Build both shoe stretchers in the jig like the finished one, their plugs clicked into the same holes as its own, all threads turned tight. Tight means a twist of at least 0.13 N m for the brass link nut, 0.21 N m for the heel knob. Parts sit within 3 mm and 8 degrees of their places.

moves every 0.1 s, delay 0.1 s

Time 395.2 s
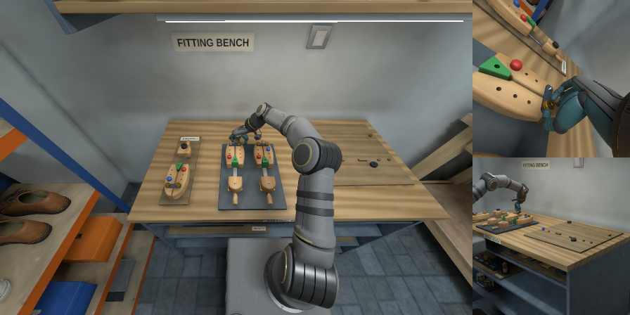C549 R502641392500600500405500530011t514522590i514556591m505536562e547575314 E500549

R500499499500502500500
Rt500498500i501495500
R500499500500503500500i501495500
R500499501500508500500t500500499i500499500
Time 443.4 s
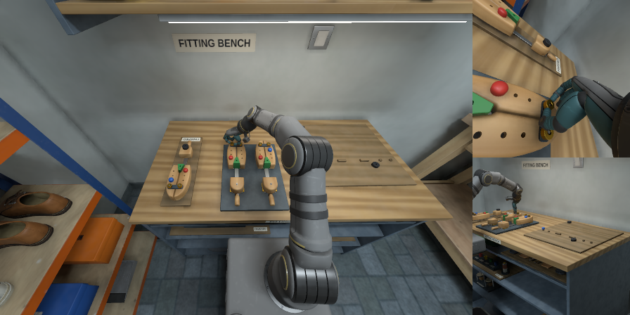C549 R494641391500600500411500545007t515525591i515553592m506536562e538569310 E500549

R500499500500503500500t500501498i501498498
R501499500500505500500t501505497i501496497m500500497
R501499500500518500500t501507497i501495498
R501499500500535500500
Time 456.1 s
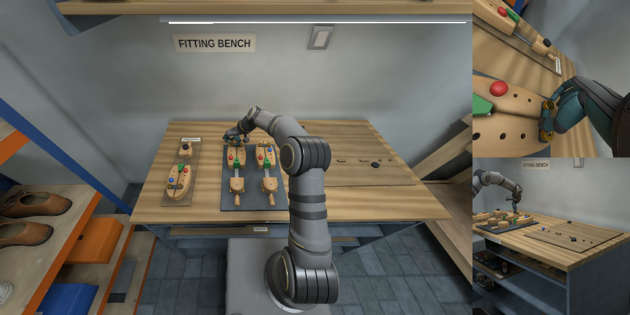C549 R494641391500600501411500545011t515523591i514556592m506537562e537569310 E500549

R500499500500502500500t500498500i501495500
R500500500500503500500t500498499i500499499
R500500500500507500500t500502498i500498498m500500499
R501500500500523500500t501506497i501496497m500500497
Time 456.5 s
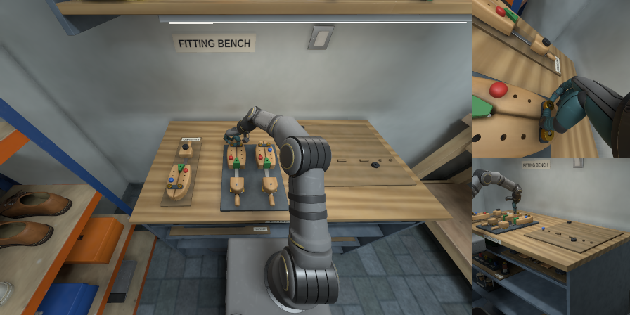C549 R494641391500600500412500547008t514523591i515551592m506537562e537569310 E500549

R502499500500541500500t501506498i501495498
R502499499500553499500m500500497
R501500499500556500500t501506498i501494498m500500497
R501501499500556500500
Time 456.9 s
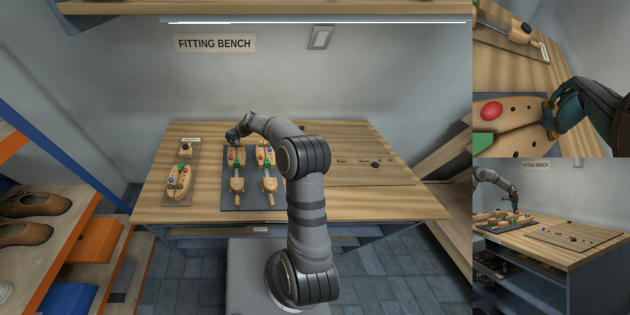C549 R494641391500600499438501579006t514525590i515551591m506537559e530563303 E500549

R501500499500557500500m500500497
R501499499500557499500
R501498499501557499500
R500498500502557499500m500500498
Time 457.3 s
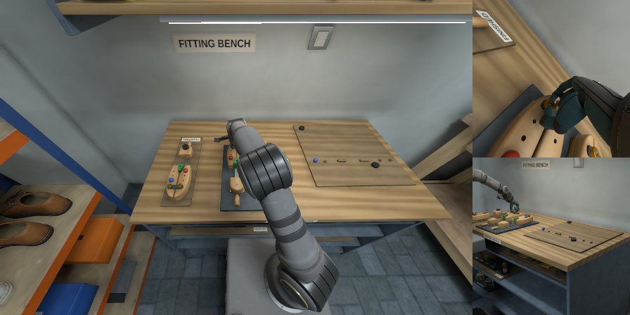C549 R495642391499600498505502600006t514526590i516551591m506537556e509564294 E500549

R500498500501557499500e455549502
R500498500501557498500
R499499499500554499500m500501498
R500499499500537499500
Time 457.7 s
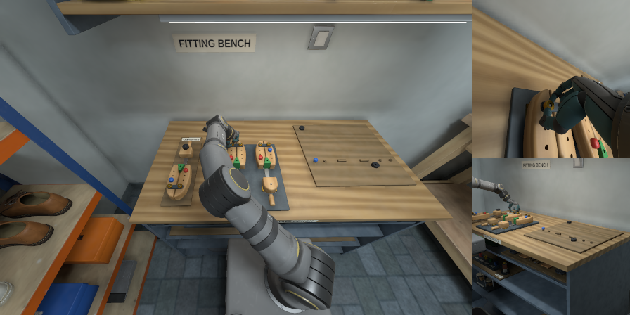C549 R495641391499600500569501573006t514525590i516551592m506537554e492580294 E500549

R500500499500518499500
hold
Rt501504498
Rt501505498
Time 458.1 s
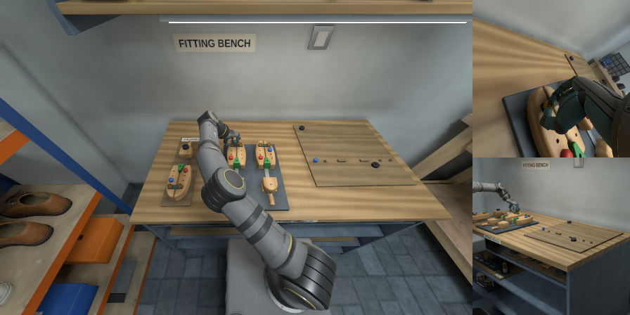C549 R495641390500600501589499546007t514525590i516551592m506538552e491588300 E500549

R500499500t501504498i500495497
R500498500499499501500t500501499i500498499
R500497500500494501500t500499500i500501500
R501496501500475500500t500498500
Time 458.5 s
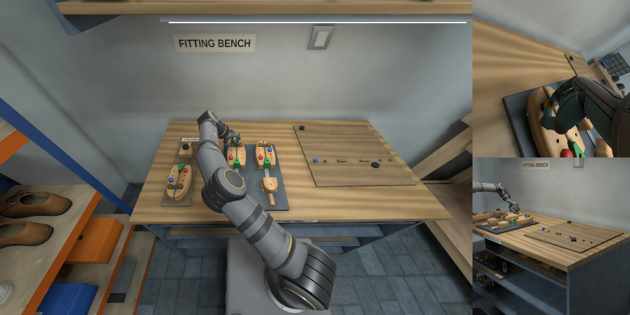C549 R495641390500600500588500547007t514525590i515551592m506538552e492588300 E500549

R501497501500454500500t500497500i501502500
R502498501500440500500t500497500i500502500
R502500500500436500500i500503500m500500501
R501501501500437500500t500499500i499503500m500499504
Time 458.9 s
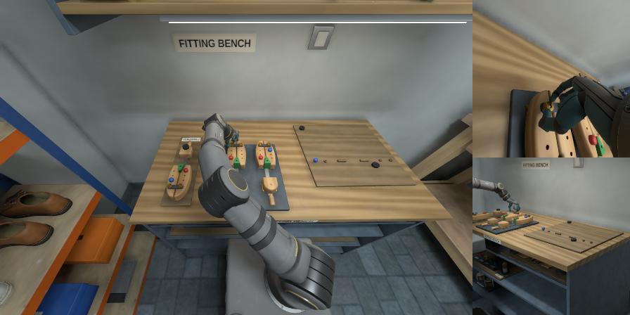C549 R495640391500600499558501582011t514522590i516553592m506538552e494576292 E500549

R500500501500438500500t500501500m500498506
R500498501500439501500t500501500m500498506
R500496502501440501500m500500505
R500496502501439501500m500501504
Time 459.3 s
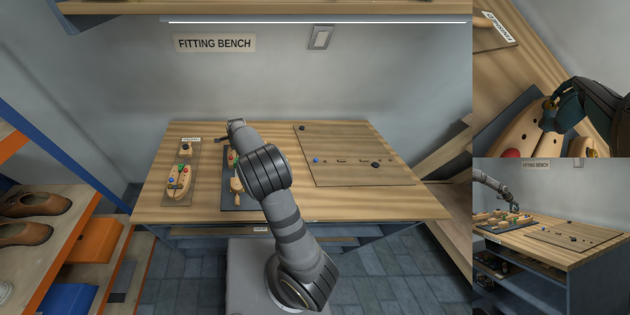C549 R494641391501600498483502599011t514522590i515556592m506536558e515562296 E500549

R500496503501437502500
R501498502500447502500
R502501502500462503500
R501503501499479502500
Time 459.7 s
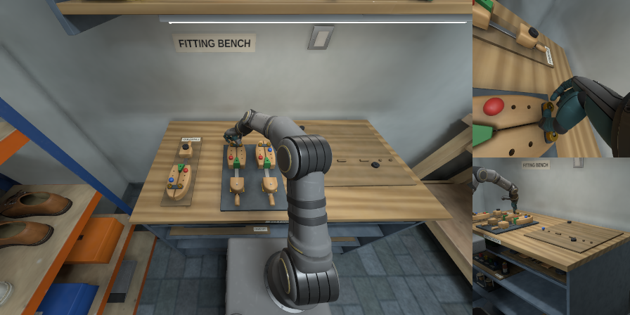C549 R494640391501600501420501560012t514522590i515556592m506537562e534566307 E500549

hold
R501501500
hold
hold
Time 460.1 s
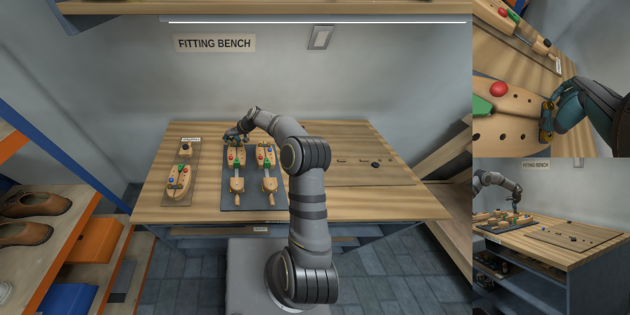C549 R494641391500600500410500544012t514522590i515556592m506537562e537570310 E500549

R501499500t501501500i500498499
R501499500500501500500t500505500i500494499
Ri500495500
R501499500500502500500t500499500i500495500
R500499500500503500500t500499500i500499500
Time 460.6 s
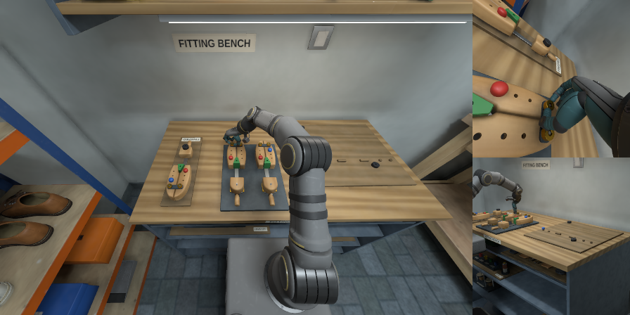C549 R494641391500600500411500545007t514525591i515552592m506537562e537569310 E500549

R501500500500508500500t501502498i501497498
R501500500500523500500t501506497i501496497m500500497
R501500500500540500500t501507497i501495497
R501500499500552499500i501494498
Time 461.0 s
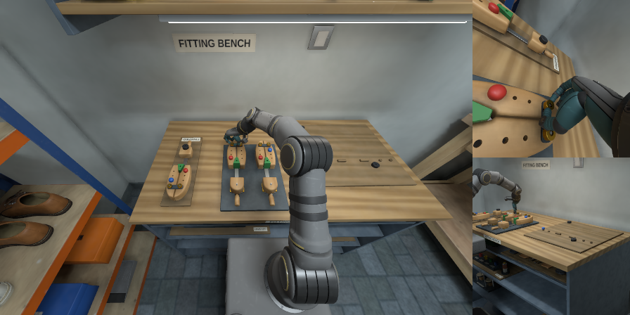C549 R494641391500600500417500555007t514525590i515551591m506537561e536567308 E500549

R501500499500556499500m500500497
R501500499500557500500e437496470
R501500499500557500500t501505499m500500497
R501499500501557500500
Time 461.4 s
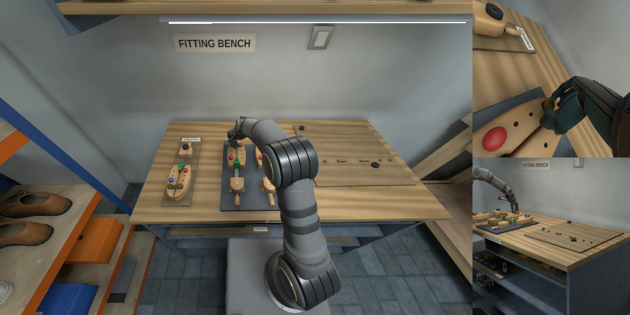C549 R495642391500600499469501595006t514526589i515551591m506537557e521561299 E500549

R500498500501557499500m500500498
R500497500501557498500
R500497500501557498500m500500498
R500498500501557499500
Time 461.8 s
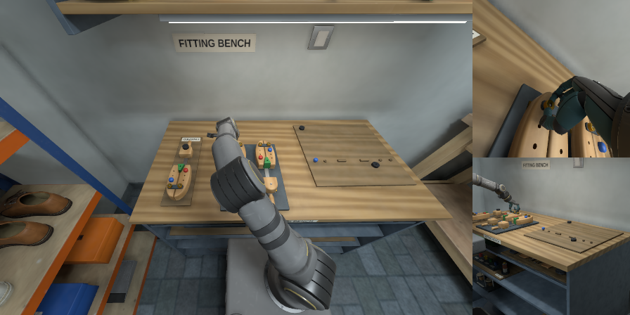C549 R495641391499600499539502592006t514525590i515550592m506537555e498571292 E500549

R499499499501554499500
R500500499500537499500
R500500499500518499500
Rt502508497i501493496m500501499
